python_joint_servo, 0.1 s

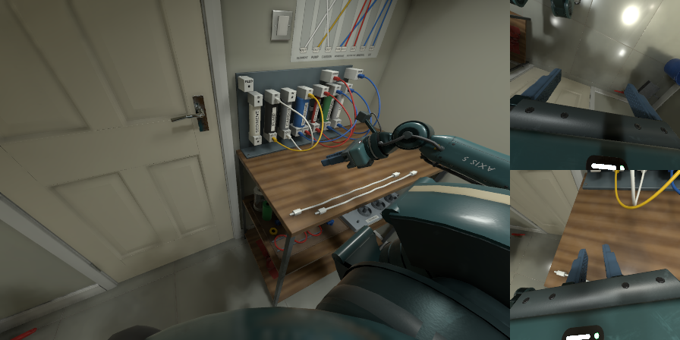R joints 99 124 -96 121 -77 48 -22, 343 -495 148, 73 18 -66, 23 -97 -1, 27. L joints 153 89 -127 125 -73 110 -142, 301 378 209, 0 -1 -100, 1 100 -1, 110. Torso joints 318. Base. Head -34 38. Camera 101 -48 459, 65 -44 -61, -56 -83 0
right.servo_j([1.729, 2.169, -1.673, 2.115, -1.340, 0.839, -0.378])
right.gripper.move(0.027)
left.servo_j([2.673, 1.553, -2.219, 2.181, -1.282, 1.923, -2.474])
left.gripper.move(0.110)
torso.move(0.318)
base.move(0.000, 0.000, 0.000)
head.move(-0.592, 0.662)

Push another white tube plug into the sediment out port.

right.servo_j([1.761, 2.170, -1.726, 2.082, -1.213, 0.898, -0.616])
left.servo_j([2.673, 1.552, -2.219, 2.180, -1.281, 1.924, -2.474])
